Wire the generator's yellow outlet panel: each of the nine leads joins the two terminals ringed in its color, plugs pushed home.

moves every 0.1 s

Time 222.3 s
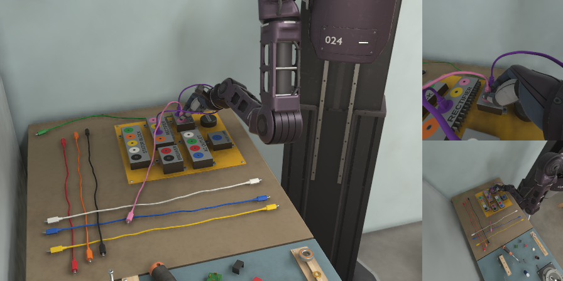C533 R477695586435576495487495599000t519531604i514548605m506538553r491536547l481535543e535654505

R499506494499520499500e479488477
R498506494499522499500e476486477
R498507494498522499500e473485479
R498507495498522499500e471484482
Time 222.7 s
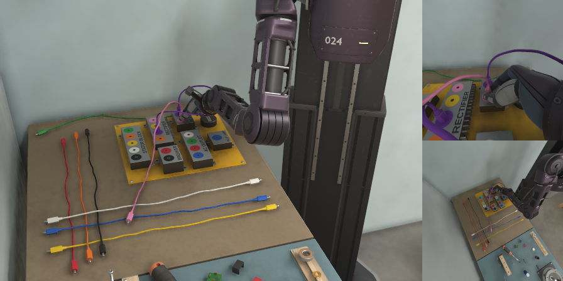C533 R477695585436576513516496599000t516532604i514549605m506538553r491536547l481535543e527649497

R498507495498522499500e469484484
R498507496499516499500e482490491
R499507498499501499500e510505503
R500507500499487499500e535516516
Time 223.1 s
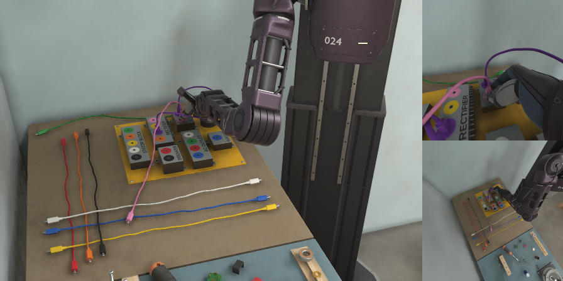C533 R476695585438576522528496596000t514533604i514550606m506538553r491536547l481535543e522646493

R501508501499479499500e545521524
R501508501499480499500e539517524
hold
R500507499498495499500
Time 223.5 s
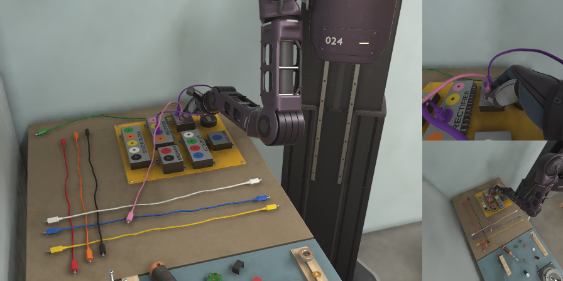C533 R477695585435576509508495600000t517532604i514549606m506538553r491536547l481535543e535652500

hold
hold
R499506498t500528486i505471484
R499504498t500513495i502487495e496499498
R499503498t500499500i500501500e494498497
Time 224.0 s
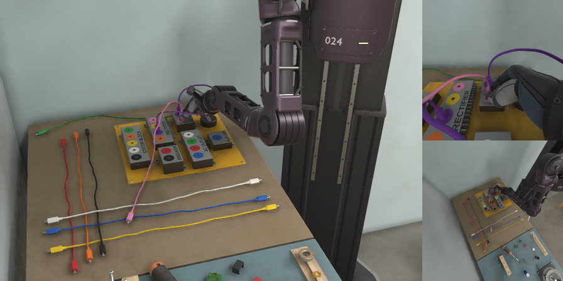C533 R477695585436576508508496600000t517531604i514549606m506538553r491536547l481535543e535652500

R499503498t500498500i500503500e493498497
R500501498t499496500i499504500e494498497
R500498499t498490500i499507499m500499504r500499503l501498502e494498496
R503493499t497491500i499507499m500500505l500499502e495497495
